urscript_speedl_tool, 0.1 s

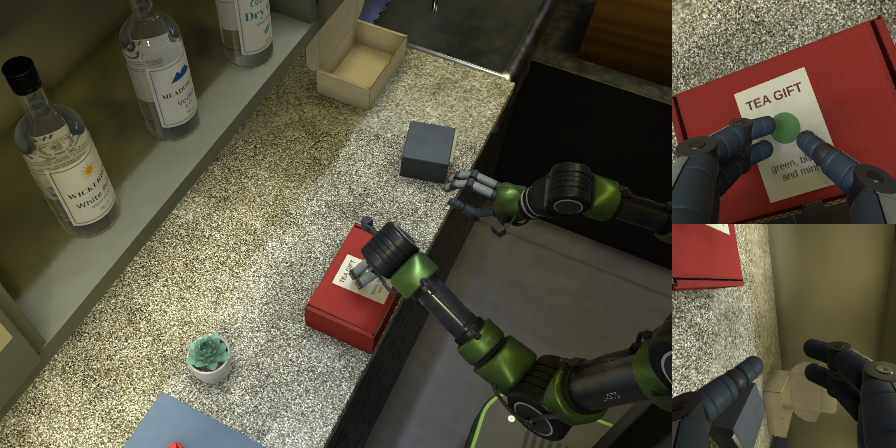R 235 1087 845, -88 25 42, -22 -97 11, 34, tips 0 -26 145, 12 25 147, -12 25 147. L 61 1185 719, -36 91 18, 75 17 64, 18, tips 0 20 147, 12 -15 146, -12 -16 146. Base. Camera 1287, 0 82 58, 100 0 0

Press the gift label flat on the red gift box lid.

speedl(in_tool([0.000, 0.000, 0.000, 0.00, 0.00, 0.00]), a=5) # right
rq_move(185) # right
set_thumb([0.000, 0.000, 0.000]) # right
set_index([0.000, 0.000, 0.000]) # right
set_middle([0.000, 0.000, 0.000]) # right
speedl(in_tool([-0.090, 0.045, -0.002, 0.00, 0.00, 0.00]), a=5) # left
rq_move(221) # left
set_thumb([0.000, -0.018, -0.006]) # left
set_index([0.000, 0.000, 0.000]) # left
set_middle([0.000, 0.000, 0.000]) # left
set_base([0.000, 0.000, 0.00])
